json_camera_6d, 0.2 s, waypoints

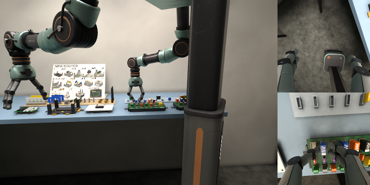R -16 44 1110, 4 98 20, 100 -5 4, 18, tips 0 -18 145, 12 18 147, -12 18 147. L -457 34 701, 1 98 21, 49 -19 85, 126, tips 0 75 145, 12 -74 147, -12 -74 147. Base. Camera 334, -1 -98 -21
{"right": {"position": [-0.016, 0.044, 1.110], "rotation": [-0.053, -0.200, 0.978, 0.998, -0.054, 0.043], "gripper": 0.018, "thumb": [0.000, -0.018, 0.145], "index": [0.012, 0.018, 0.147], "middle": [-0.012, 0.018, 0.147]}, "left": {"position": [-0.457, 0.034, 0.701], "rotation": [-0.873, -0.093, 0.478, 0.487, -0.192, 0.852], "gripper": 0.126, "thumb": [0.000, 0.075, 0.145], "index": [0.012, -0.074, 0.147], "middle": [-0.012, -0.074, 0.147]}, "base": [0.000, 0.000, 0.000]}

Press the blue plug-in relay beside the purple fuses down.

{"right": {"position": [-0.016, 0.042, 1.109], "rotation": [-0.053, -0.202, 0.978, 0.998, -0.043, 0.046], "gripper": 0.020, "thumb": [0.000, -0.019, 0.145], "index": [0.012, 0.018, 0.147], "middle": [-0.012, 0.018, 0.147]}, "left": {"position": [-0.457, 0.034, 0.701], "rotation": [-0.873, -0.092, 0.478, 0.487, -0.192, 0.852], "gripper": 0.126, "thumb": [0.000, 0.075, 0.145], "index": [0.012, -0.074, 0.147], "middle": [-0.012, -0.074, 0.147]}, "base": [0.000, 0.000, 0.000]}
